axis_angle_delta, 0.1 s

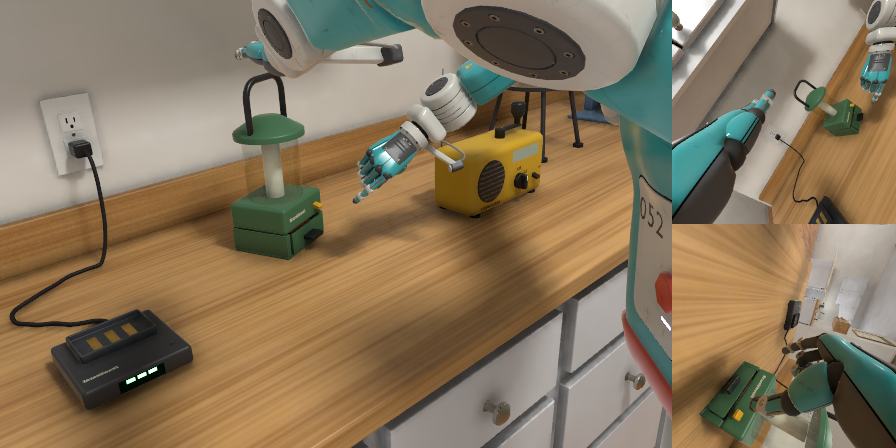R 323 -360 105, 60 -29 -74, 43 90 0, 36, tips 10 0 82, 10 62 83, 4 29 49, -6 27 44, -14 26 39. L 378 -113 282, 18 -45 -88, -34 81 -48, 19, tips 37 -69 49, 18 -95 64, 3 -101 68, -11 -95 64, -26 -82 56. Camera 280 430 390, 11 -92 -39, -99 -9 -7

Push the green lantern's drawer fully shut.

done
